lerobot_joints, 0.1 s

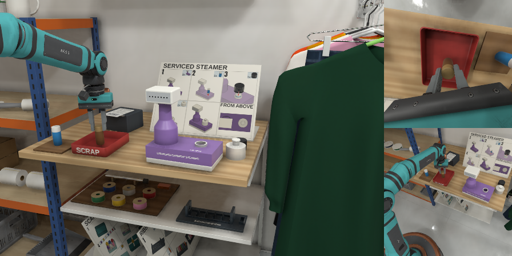R joints -26 10 97 0 73 -19, 680 302 76, 0 0 -100, -71 71 0, 28. Camera 30 -729 443, 71 64 -30, 67 -75 -1
{"j1.pos": -26.1, "j2.pos": 9.9, "j3.pos": 96.9, "j4.pos": -0.3, "j5.pos": 72.9, "j6.pos": -18.9, "grip.pos": 26}

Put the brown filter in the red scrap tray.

{"j1.pos": -26.1, "j2.pos": 10.0, "j3.pos": 97.7, "j4.pos": -0.3, "j5.pos": 71.8, "j6.pos": -18.9, "grip.pos": 0}
